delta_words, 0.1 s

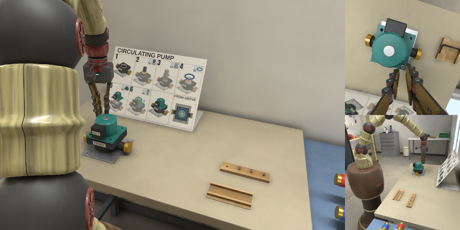R -235 494 893, 0 100 1, -100 0 3, 15. Base. Camera 618, 2 49 87, 100 -4 0

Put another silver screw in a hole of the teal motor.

R right 12 up 30 near 4 cw 1 open 11
